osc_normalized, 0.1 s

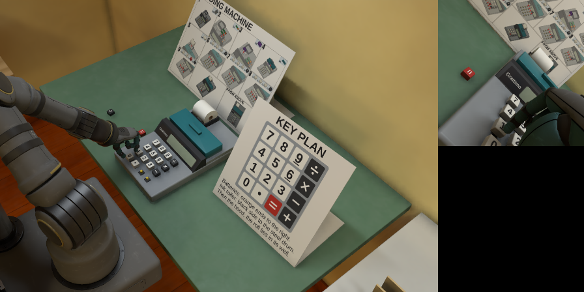R 313 284 64, 1 -1 -100, 100 -4 1, 14, tips 14 21 104, 14 59 106, 6 37 53. Base. Camera -51 -571 1101, 41 52 -75, 79 -61 1

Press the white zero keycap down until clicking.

[0.003, 0.001, 0.002, 0.003, 0.008, -0.007, 0.84, -0.003, 0.015, 0.000, -0.003, -0.017, 0.001, 0.000, -0.003, 0.032, 0.000, 0.000, 0.000]
